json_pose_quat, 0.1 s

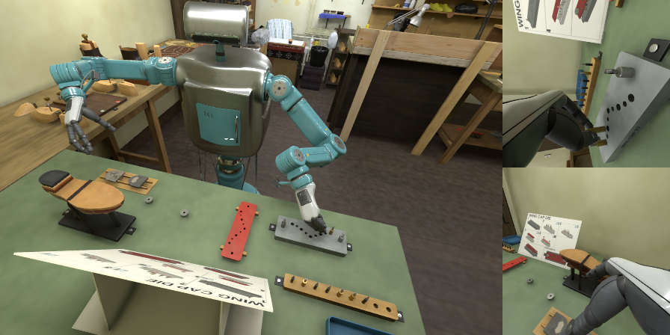R 492 -264 1045, -5 57 -82, 100 9 0, 96, tips 15 -12 123, 21 106 124, 4 106 125. L 518 471 911, -2 68 -74, -99 -14 -10, 0, tips 15 -35 124, 16 -55 125, 7 -45 63. Base. Camera 953 332 1478, -73 -16 -66, -26 97 6
{"right": {"position": [0.492, -0.264, 1.045], "rotation": [0.222, -0.644, -0.703, -0.202], "gripper": 0.096, "thumb": [0.015, -0.012, 0.123], "index": [0.021, 0.106, 0.124], "middle": [0.004, 0.106, 0.125]}, "left": {"position": [0.518, 0.471, 0.911], "rotation": [0.270, -0.715, 0.598, 0.242], "gripper": 0.000, "thumb": [0.015, -0.035, 0.124], "index": [0.016, -0.055, 0.125], "middle": [0.007, -0.045, 0.063]}, "base": [0.000, 0.000, 0.000]}

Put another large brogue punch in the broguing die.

{"left": {"position": [0.519, 0.471, 0.910], "thumb": [0.016, -0.043, 0.122], "index": [0.017, -0.047, 0.123]}}
